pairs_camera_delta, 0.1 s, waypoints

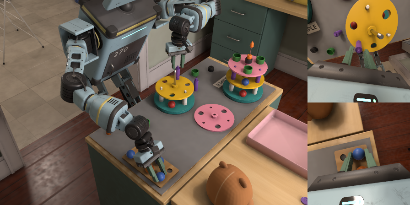R 22 274 1200, 39 88 26, -69 47 -55, 35. L 114 -176 1514, 1 77 64, -96 19 -20, 32. Base. Camera 1022, -1 -76 -65

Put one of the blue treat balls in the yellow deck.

R: position x=+0 y=+0 z=-1 grip=-3 | L: position x=+0 y=+0 z=+0 rotation rx=+0.0 ry=+0.3 rz=+0.1 grip=+4 | base forward=+0 left=+0 turn_left=+0.0
